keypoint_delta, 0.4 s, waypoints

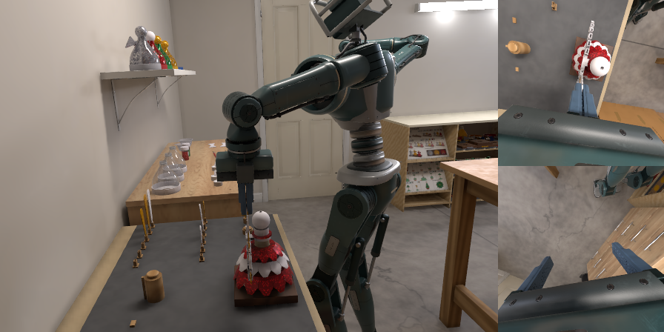R 453 120 1691, 0 100 0, -64 0 -77, 110. L -19 274 677, -1 99 12, 100 1 4, 1. Base. Camera 1306, -1 26 96, 100 5 0

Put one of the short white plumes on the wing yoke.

R500500500 L498511502498499500507499501 B500500500
